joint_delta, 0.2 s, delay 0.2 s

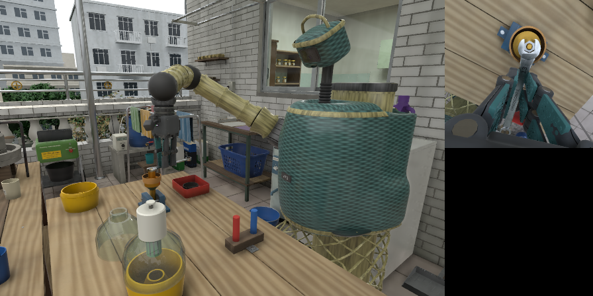R joints 126 32 72 108 119 83 44, 648 -28 146, 1 0 -100, 43 -90 0, 14. Torso joints 425. Camera 776 768 390, -36 -90 -25, -93 37 0

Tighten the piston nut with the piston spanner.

R522475476496526478675486
